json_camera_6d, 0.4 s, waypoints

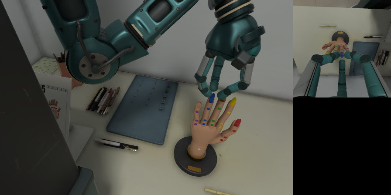R 155 -17 416, -5 77 63, -73 -46 51, 16, tips 0 -16 152, 14 8 152, -14 8 153. Base. Camera 553, 3 -74 -67
{"arm": {"position": [0.155, -0.017, 0.416], "rotation": [-0.680, 0.438, -0.587, -0.731, -0.457, 0.506], "gripper": 0.016, "thumb": [0.000, -0.016, 0.152], "index": [0.014, 0.008, 0.152], "middle": [-0.014, 0.008, 0.153]}, "base": [0.000, 0.000, 0.000]}

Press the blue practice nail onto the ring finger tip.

{"arm": {"position": [0.155, -0.021, 0.414], "rotation": [-0.680, 0.438, -0.588, -0.731, -0.457, 0.506], "gripper": 0.010, "thumb": [0.000, -0.011, 0.152], "index": [0.010, 0.006, 0.152], "middle": [-0.009, 0.005, 0.153]}, "base": [0.000, 0.000, 0.000]}
